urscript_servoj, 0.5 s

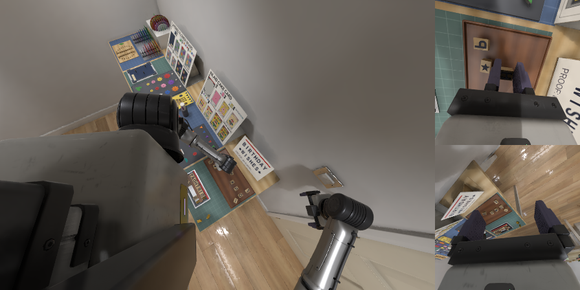R joints 48 6 -56 84 43 -107 58, 518 8 1169, 0 0 -100, 0 -100 0, 94. L joints -12 30 -35 96 5 -91 -27, 206 306 876, -18 38 -91, 91 42 0, 25. Torso joints 732. Base. Head 85 68. Camera 165 57 1776, 3 37 -93, 100 -9 0
servoj([0.8326, 0.1101, -0.9782, 1.4740, 0.7518, -1.8602, 1.0068]) # right
rq_move(0) # right
servoj([-0.2136, 0.5201, -0.6145, 1.6768, 0.0932, -1.5862, -0.4659]) # left
rq_move(187) # left
set_torso([0.732])
set_base([0.000, 0.000, 0.0000])
set_head([1.4838, 1.1857])

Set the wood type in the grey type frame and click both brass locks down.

servoj([-0.3515, 0.4847, -0.6887, 1.8304, -0.0243, -1.6640, -0.3437]) # left
rq_move(204) # left
